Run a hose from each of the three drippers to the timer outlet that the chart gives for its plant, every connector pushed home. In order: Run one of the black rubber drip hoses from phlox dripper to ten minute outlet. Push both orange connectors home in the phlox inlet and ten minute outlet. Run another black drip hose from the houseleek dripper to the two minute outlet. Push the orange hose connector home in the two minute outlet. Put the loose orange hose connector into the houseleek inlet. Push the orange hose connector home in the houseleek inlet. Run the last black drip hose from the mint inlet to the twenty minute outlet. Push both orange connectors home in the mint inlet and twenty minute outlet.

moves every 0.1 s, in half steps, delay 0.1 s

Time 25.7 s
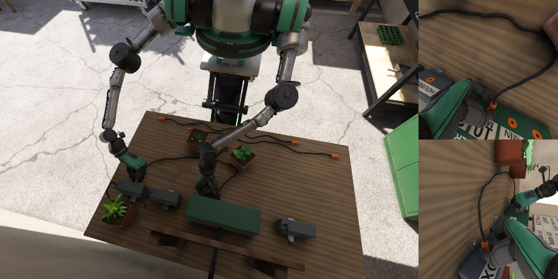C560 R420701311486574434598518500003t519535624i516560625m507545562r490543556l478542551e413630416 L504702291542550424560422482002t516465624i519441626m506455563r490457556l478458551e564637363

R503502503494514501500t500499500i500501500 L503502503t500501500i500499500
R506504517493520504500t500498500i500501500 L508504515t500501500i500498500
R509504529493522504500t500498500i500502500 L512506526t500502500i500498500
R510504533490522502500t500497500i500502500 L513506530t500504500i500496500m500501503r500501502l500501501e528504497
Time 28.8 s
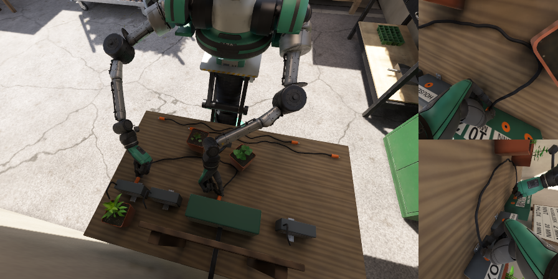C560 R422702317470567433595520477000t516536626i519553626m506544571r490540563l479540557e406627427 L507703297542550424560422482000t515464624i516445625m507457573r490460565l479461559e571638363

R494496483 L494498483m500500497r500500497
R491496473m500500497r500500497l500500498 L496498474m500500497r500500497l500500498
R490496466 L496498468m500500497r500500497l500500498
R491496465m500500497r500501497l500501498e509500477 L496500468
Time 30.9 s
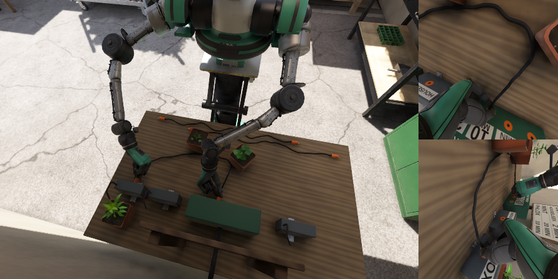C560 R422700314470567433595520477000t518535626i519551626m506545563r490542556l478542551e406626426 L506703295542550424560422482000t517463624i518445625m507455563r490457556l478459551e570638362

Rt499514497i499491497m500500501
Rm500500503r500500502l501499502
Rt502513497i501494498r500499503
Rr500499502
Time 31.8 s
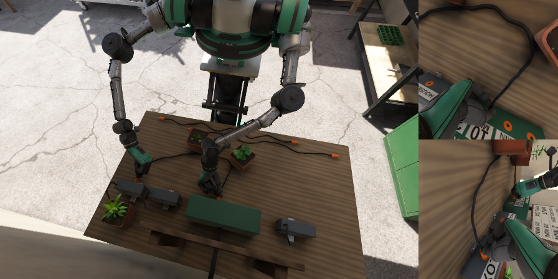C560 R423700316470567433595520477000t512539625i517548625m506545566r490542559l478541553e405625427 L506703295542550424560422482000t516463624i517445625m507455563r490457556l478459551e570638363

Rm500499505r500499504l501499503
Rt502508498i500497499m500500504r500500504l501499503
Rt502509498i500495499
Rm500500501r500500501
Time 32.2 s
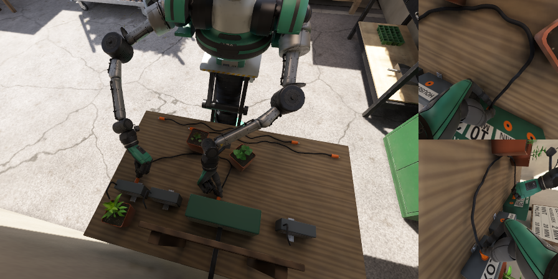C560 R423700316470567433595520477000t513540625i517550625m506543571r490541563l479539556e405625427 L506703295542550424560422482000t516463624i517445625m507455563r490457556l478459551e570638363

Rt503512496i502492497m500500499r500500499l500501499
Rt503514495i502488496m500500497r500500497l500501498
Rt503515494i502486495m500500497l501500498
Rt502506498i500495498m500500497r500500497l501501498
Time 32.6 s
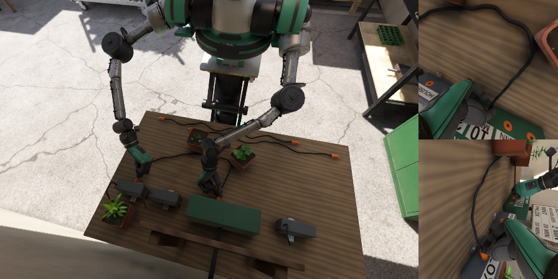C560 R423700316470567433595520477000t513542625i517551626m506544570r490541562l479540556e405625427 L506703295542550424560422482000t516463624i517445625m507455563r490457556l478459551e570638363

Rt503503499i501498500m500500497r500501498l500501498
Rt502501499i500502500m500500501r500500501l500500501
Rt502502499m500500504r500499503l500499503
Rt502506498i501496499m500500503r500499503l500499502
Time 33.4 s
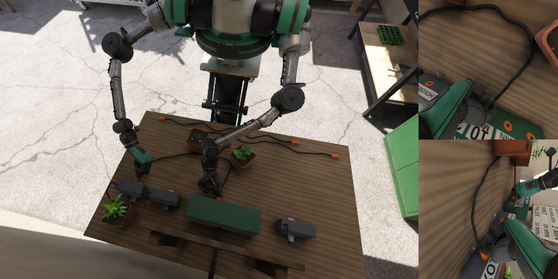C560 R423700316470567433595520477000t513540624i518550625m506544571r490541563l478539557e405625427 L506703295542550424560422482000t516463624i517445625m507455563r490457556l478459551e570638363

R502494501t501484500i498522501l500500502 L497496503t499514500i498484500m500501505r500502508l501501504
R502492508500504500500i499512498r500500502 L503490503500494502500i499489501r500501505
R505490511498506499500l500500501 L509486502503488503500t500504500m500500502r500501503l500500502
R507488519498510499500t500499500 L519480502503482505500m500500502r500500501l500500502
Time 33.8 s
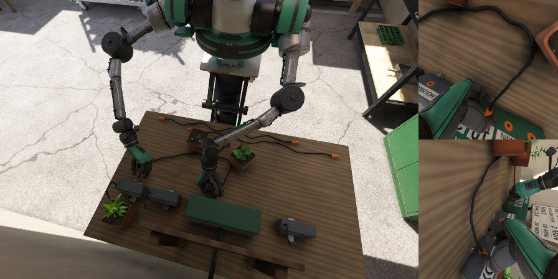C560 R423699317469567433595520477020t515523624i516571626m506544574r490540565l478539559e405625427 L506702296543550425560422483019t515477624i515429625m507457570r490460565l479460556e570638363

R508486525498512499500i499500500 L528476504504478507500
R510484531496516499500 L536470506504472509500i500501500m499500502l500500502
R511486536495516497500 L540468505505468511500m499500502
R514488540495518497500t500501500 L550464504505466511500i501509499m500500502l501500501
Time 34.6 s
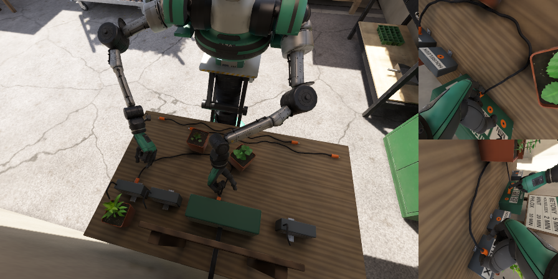C560 R425696329457566438588516455020t515522624i515572626m506544574r490540566l479539560e400622441 L518692298558562447574433503037t515478624i511395622m506457574r490460566l479461560e581637362

R515488552494526499500 L594456512498462515500i508566498e577490510
R515488554494528499500 L597454517496462516500i507581501e584488514
R516490558494530501500 L598452523492462518500i505583506
R516496558494530501500 L580474534493466520500i500499501
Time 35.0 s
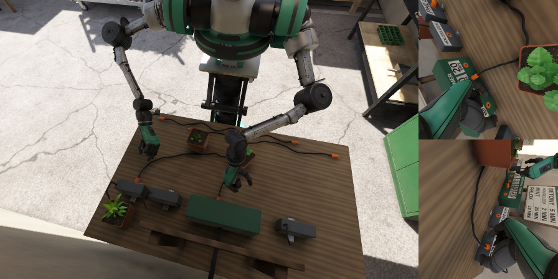C560 R427694338447564444579513440020t515523624i515572626m506544574r490540566l479539560e400625449 L534685300563568462578442524015t515477624i516438623m506457574r490460566l479461560e595636364

R508502551494532499500 L573482530490466517500i497478507
R506504552496534499500 L572490532489466515500i497478506
R507502556496534499500 L573492540487466513500
R513500561496536499500 L578496549482468512500i499496501
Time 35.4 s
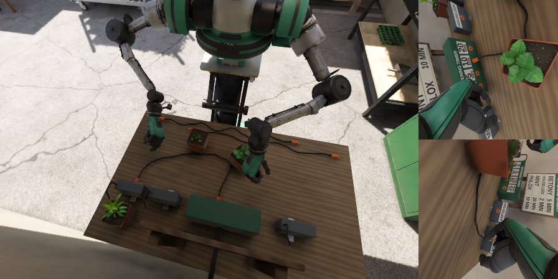C560 R429694350436562455563510423020t515523624i515572626m506544574r490540566l479539560e401626455 L549681307561574472576455546017t515477624i516433624m506457574r490460566l479461560e612636371

R514502565494538499500 L580502559480468511500
R514504565494538501500 L580512565480468509500
R512506565496538501500 L576518568477468506500
R512508565496540501500 L572524575476470502500
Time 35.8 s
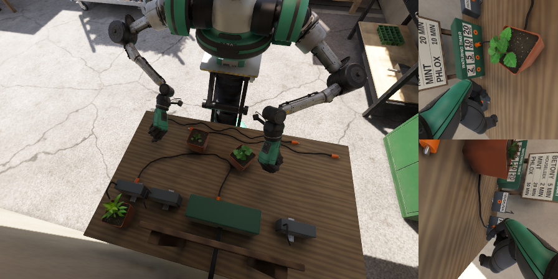C560 R431694363427561470542506410020t515523624i515572626m506544574r490540566l479539560e402629458 L565682318560576476567469567020t515478624i515429625m506457574r490460566l479461560e628633382

R510508566496540501500 L569530580475470500500
R512510565496540501500 L567536582477470497500
R509510564498540500500e518536500 L567540582476470496500
R511510563498540500500 L564544585478472493500
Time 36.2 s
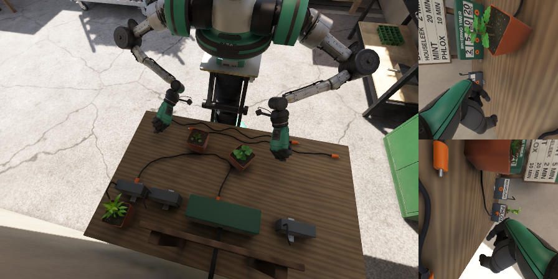C560 R433696377421561488517503401020t515523624i515572626m506544574r490540566l479539560e405636459 L579687334564573476552482584020t515478624i515429625m506457574r490460566l479461560e639627394

R509510562498538500500 L562548584477472491500
R508512558498536500500 L556546577479474491500
R506512550499532502500 L550542568483476490500
R506510540499526502500 L539534556488480493500
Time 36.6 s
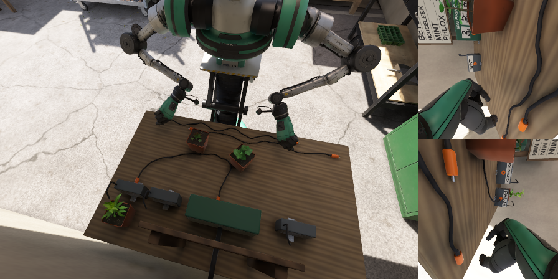C560 R435698390421561508491501400020t515523624i515572626m506544574r490540566l479539560e409642460 L592696350572566478534494594020t515478624i515429625m506457574r490460566l479461560e642627401

R506508532498518500500 L529528542490484494500
R502504518500510500500 L516518525
L507508511497496497500
R500500500500502502500
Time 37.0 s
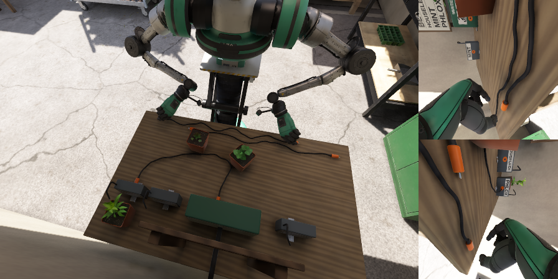C560 R436699397423561518477499403020t515523624i515572626m506544574r490540566l479539560e412646461 L598701360577561481524500597020t515478624i515429625m506457574r490460566l479461560e642630404

L500500500
R500500500500500500500
hold
Ri500497499 Li500501500
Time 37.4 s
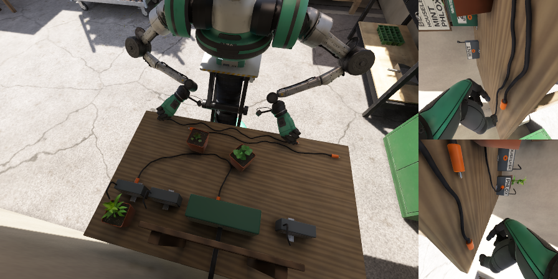C560 R436699397422560518476499403020t515523624i515572626m506544574r490540566l479539560e413647461 L599702360577561481523500597020t515478624i515429625m506457574r490460566l479461560e641631404

R503512503t500501500 L500510500t500499500e499500494
R506528507502498500500t501505499i501493499m500500499r500500499l500500499 L502526500500502500500t501495499i501505499m500500499r500500499l500500499
R506540507502496500500t500503500i500498500m499500500r499500500l501500500 L504536499t500498500i500503500m500499500r500500501
R503540503t500502500i500499500r499500500 L504536501t500498500i500503500m500499500r500499500
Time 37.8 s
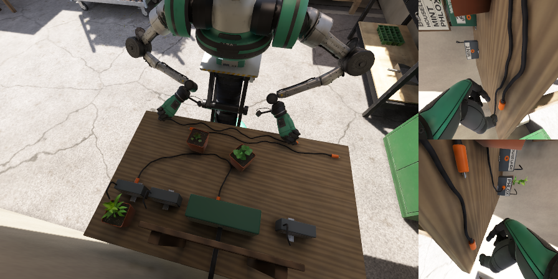C560 R436702398422560518477500403017t515524624i515569625m507544574r490540566l479539559e413647462 L599704360577561481524500597018t515476624i515431625m506457574r490460566l479461560e641631403

R500534500t500498501i500502501r500500501l500500501 L500530500t499503501i499498501m500500501r500500501
R500528500t500501500i500499500 L498524500t500501500i500501500
R500516500t500506499i500493499m501500499r500500499l500500499 L500514500t500494499i500507498m500500499r500500499
Rt500501500i499500500m501500500r500500499l501500500 Lt500498500i500501500m500500499r500500499l500500501
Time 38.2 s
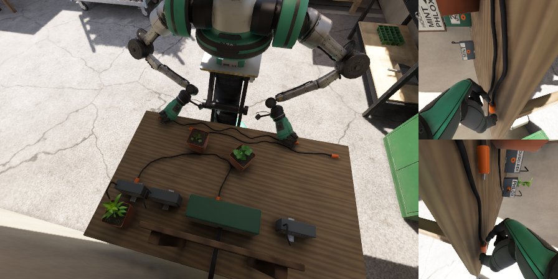C560 R436709398422560518478500402016t515525624i516568626m506544574r490540566l478539560e415649462 L599710360577561481524500597017t515476624i515432626m506456574r490460566l479461559e639634404

R500500500 Lt501496499i500504499l500499500
Rr500500501 Lt501494499i501505499m500500497r500500497l500499498
Ri500501500 Lt501496499i501504499l501500497
Lt501498500i500501500m500500497r500500497l501500497
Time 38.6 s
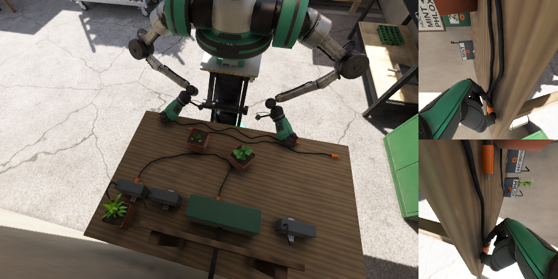C560 R436710398422560517478500402014t515527624i515568626m507544574r490540566l479539560e415650462 L599711360577561481524500597010t515471623i516437624m506456573r490460565l478460559e639635404

Rt500501500i500499500 Li500501500m500500497r500500497l500500498
Rt500505500i500495500 Lt500498500i500503499m500500497l500500498
R498500500 L502500500t500497500i500504499m500500497r500500497l500500498
Rt500505500i500494500 Lm500500497l501499498
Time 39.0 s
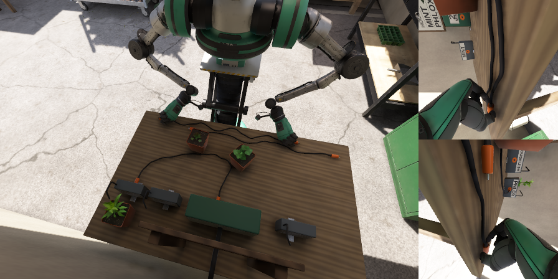C560 R436710398422560517478500402012t515528624i515566626m507544574r490540566l479539560e415649462 L599711360577561481524500597006t515469623i516439624m506456568r490460561l479460555e639635404

R498500500t500504500i501494500 Li500503500m500500497r500499498l501499498
Rt500504500i501494500 Lt501496499i500504499m500499498l500499498
Rt500504500i501493500 Lm500499498r499499498
Rt501504499i501494498r500500499 Lt501495499i501504499r499499499l500499499
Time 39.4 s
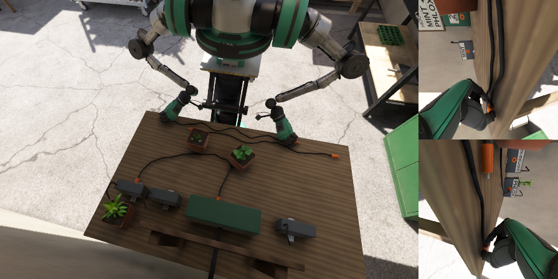C560 R436710398422560517478500402005t515532625i515561626m507544574r490540566l479539560e415649462 L599711360577561481524500597005t515468623i516440624m506456565r491459559l479459553e639634404

Rt501511496i502488495m500500497r500500497l500500498
Rt502516494i503484493l500500497 Lr500498499
Rt501511496i502489496m500500497r500500497
Rt501509497m500500497r500500497l501500497
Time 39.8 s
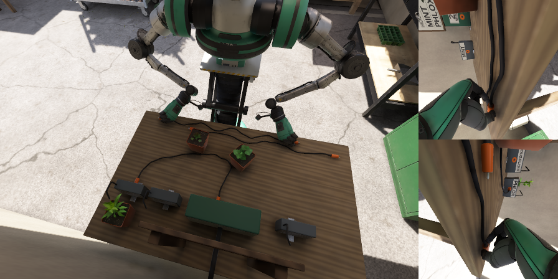C560 R436710398422560517478500402003t515534624i516559625m507544572r490540564l479539558e415649462 L599711360577560481524500597005t515468623i516440624m506455564r490458557l479458552e639634404

Rt501512496i502487495m500500497r500500497 Li501505499
R500500500t501514496i502485495m500500497r500500497l501501498 Lt501495499l500500499e502506516
Rt502516495i503484494m500500497r500500497l500500498 Lt501494499i501506499e504514532
Rm500500497l500500498 L500502500t501495499i500504499e502520543
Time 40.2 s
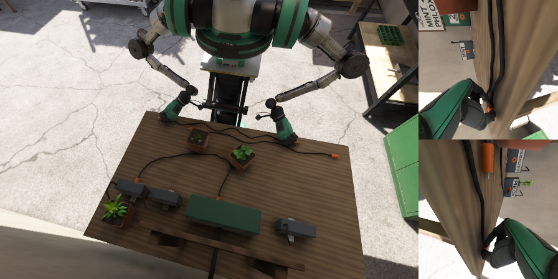C560 R436710398422560517478500402003t515533624i516559625m507544569r490540561l479540555e415649462 L599711360577561481524500597005t515468623i516441624m506455564r490457557l479458552e639635405

Rt501511496i502488496m500500497r500501497l500500498 Lt501493498i501506498m500500499r500500499e503520547
Rt501513496i502486495m500500497l500501498 Lt501491497i501508497e500520551
Rm500500497 L500502500502502500500t501490497i501510497e497522556
Rt501509497i502491497m500501498r500501499l500501499 Lt502488496i502511496e494524561
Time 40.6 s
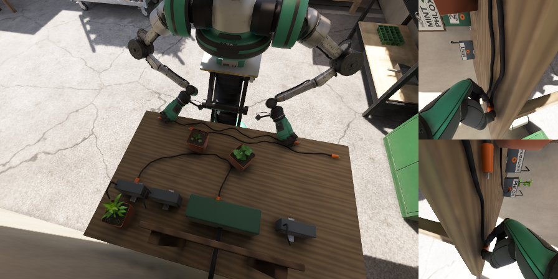C560 R436710398422560517478500402003t515533624i516559625m507544565r490541558l479540552e415649462 L599711360577561481524500597004t515467624i516441624m507455563r490457556l478458551e640639413

Rt500507498i501493498l500501499 Lt502487496i502513496e489526566
Rt500508498i501492498r499501499 Li502513495e484528570
Rr499501499 Lt502486496i503514495e477530576
Rt501507498i501493498 Le469532582
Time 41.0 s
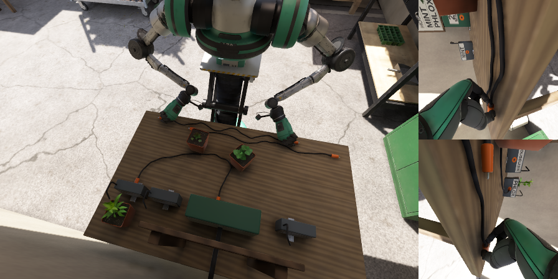C560 R436710398422560517478500402004t515533624i516559626m507545563r490542557l478541551e415649462 L599711360577561481525499597004t515467623i516441625m507455563r490457556l478458551e638644426

Rt501509497i501491497r500501500 Le461532586
Le451532586
Rt501507498i501493498 Le449528578
Rt501509498i502491497 L500504502
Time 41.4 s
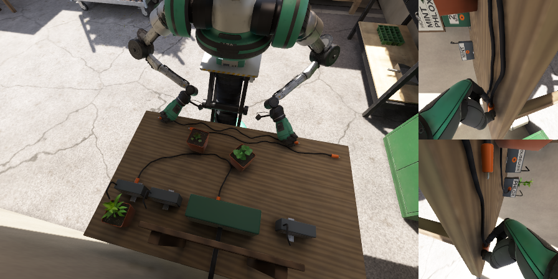C560 R436710398422560517478500402004t515533624i516559626m507545563r490543556l478542551e415649462 L599710360577560481524500597003t515467624i517441625m507455563r490457556l478458551e630650442

Rt501507498i501493497
Rt501508498i501492497
Ri501493498
Ri501492498
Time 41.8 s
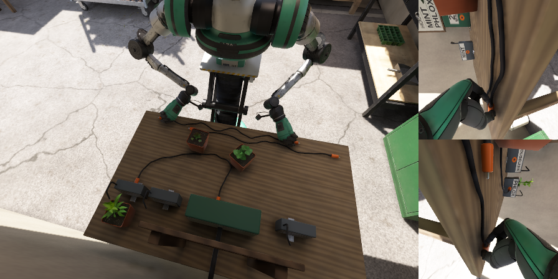C560 R436710398422560517478500402004t515533624i516559625m507545563r490543556l478542551e415649462 L599710360577560480525500597003t515467624i517441625m507455563r490457556l478458551e626652448

Rt501509498 Lt502484494i502517493
R500492500t501510497i502490497 L500498502t502481493i502519492
R501484498 L500492502i503520492
R505470495 L501482498498502500500t502483494i503518493
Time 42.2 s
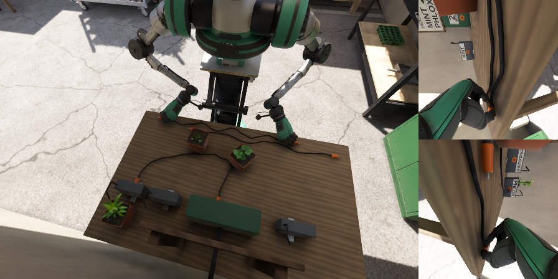C560 R436710398422561517478500402004t515533624i516559626m507545563r490543556l478542551e415649462 L599711360577560481525500597003t515466623i516441625m507455563r490457556l478458551e627652448

R512458489500498502500 L502478493498506500500t501489497i501511496
R520440481503494503500 L505472486498512500500t501492498i500508498
R530426472503492505500e503508470 L505468480500518500500
R540416461504490509500e516522465 L508462473498526500500
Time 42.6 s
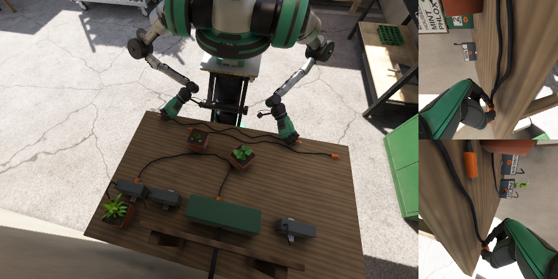C560 R438702396421560516480501402004t515533624i516559626m507545563r490543556l478542551e414649461 L600706359576560477528501596004t515467624i516441625m507455563r490457556l478458551e629649448

R546412452507488511500e537542473 L506460468498530499500i501509497
R548412445507484511500e555556480 L506456464496534499500
R550416443506482509500t501510497i501489496e567562480 L505456462498534500500
R549420439504480507500t502513496i502486495e574560476 L501456463498536500500
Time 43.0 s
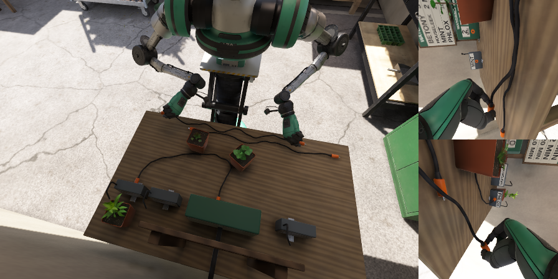C560 R447684387417554512489504401004t515534624i516559626m507545563r490543556l478542551e421656455 L601699352571560462547502588004t515467624i516441625m507455563r490457556l478458551e639638443

R549422432504478507500t502515495i502484494e580554472 L496456460498536500500e527442491
R548428427503474505500t502517494i503483493e583548469 L494456458498538500500e513460511
R547432425503470505500t502519493i503481492e585542469 L493456456500538500500t501490497i502510497e505474519
R545438421503466503500t503521492i504479491e575530461 L492454457500538500500t501488496i502512495e507476511
